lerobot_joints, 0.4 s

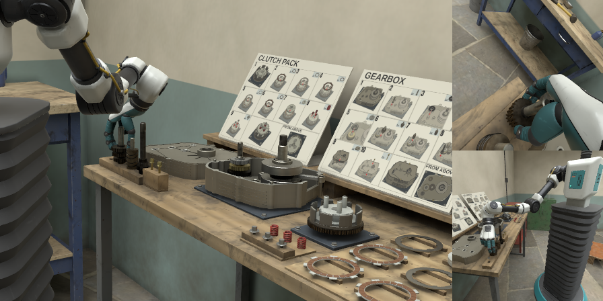R joints 42 8 58 39 -82 -62, 598 -207 74, 0 1 -100, 52 85 0, 45, tips 15 16 124, 24 76 125, 6 76 125, -10 40 61, -21 40 55. Torso joints 453. Base. Camera -1330 -588 534, 97 4 -23, 5 -100 3
{"j1.pos": 41.8, "j2.pos": 7.6, "j3.pos": 57.9, "j4.pos": 38.6, "j5.pos": -82.3, "j6.pos": -61.9, "grip.pos": 47, "thumb_x.pos": 15.1, "thumb_y.pos": 15.7, "thumb_z.pos": 124.3, "index_x.pos": 23.7, "index_y.pos": 75.8, "index_z.pos": 125.4, "middle_x.pos": 5.8, "middle_y.pos": 76.2, "middle_z.pos": 125.5, "ring_x.pos": -9.8, "ring_y.pos": 39.9, "ring_z.pos": 60.6, "little_x.pos": -20.6, "little_y.pos": 39.6, "little_z.pos": 54.7, "t1.pos": 453.2, "forward.pos": 0.0, "left.pos": 0.0, "turn_left.pos": 0.0}

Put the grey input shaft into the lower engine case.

{"j1.pos": 40.8, "j2.pos": 9.4, "j3.pos": 67.0, "j4.pos": 38.3, "j5.pos": -86.9, "j6.pos": -54.1, "grip.pos": 32, "thumb_x.pos": 17.5, "thumb_y.pos": 47.8, "thumb_z.pos": 116.1, "index_x.pos": 22.0, "index_y.pos": 60.3, "index_z.pos": 122.3, "middle_x.pos": 5.5, "middle_y.pos": 59.6, "middle_z.pos": 120.9, "ring_x.pos": -9.8, "ring_y.pos": 40.4, "ring_z.pos": 57.9, "little_x.pos": -20.7, "little_y.pos": 39.3, "little_z.pos": 52.9, "t1.pos": 453.3, "forward.pos": 0.1, "left.pos": 0.2, "turn_left.pos": 0.0}
